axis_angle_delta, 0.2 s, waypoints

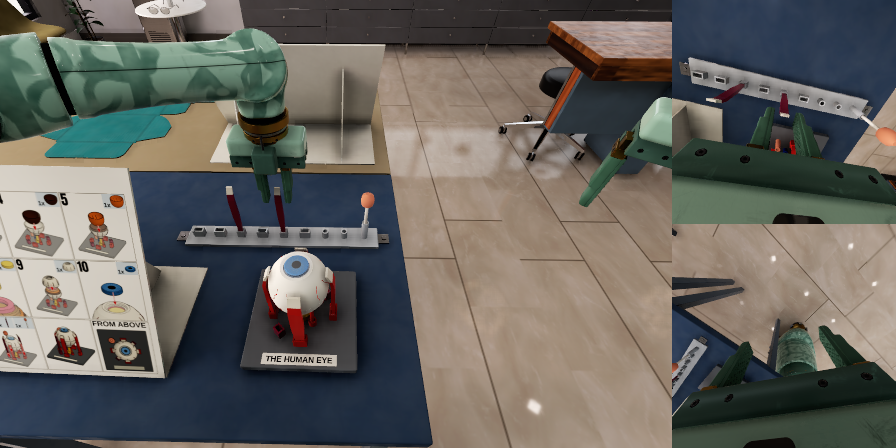R 455 -352 220, 1 -1 -100, -56 -83 0, 93. L 582 116 121, -1 1 -100, 1 -100 -1, 27. Base. Camera 180 2 490, 67 2 -74, 3 -100 0

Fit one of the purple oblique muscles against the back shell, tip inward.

left position: 0.1 0.0 -0.1
base: 0.0 0.0 0.0
